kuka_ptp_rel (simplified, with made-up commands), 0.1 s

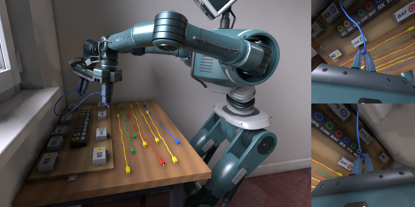R joints 93 25 -91 70 75 -82 -12, 635 -168 915, 33 -11 -94, 79 -51 33, 11. L joints 106 12 -106 79 101 -79 20, 521 19 922, 12 2 -99, -70 -71 -10, 11. Torso joints 313. Base. Camera 511 822 1155, -22 -93 -30, -97 23 0

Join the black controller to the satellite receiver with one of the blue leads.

R: PTP_REL {A1 -0.37, A2 -1.19, A3 0.27, A4 -1.33, A5 0.40, A6 2.23, A7 3.47}
R: GRIP(0.0)
L: PTP_REL {A1 -0.69, A2 0.86, A3 0.22, A4 -0.38, A5 -1.59, A6 2.74, A7 0.16}
L: GRIP(0.0)
SET_torso({t1 -1.2})
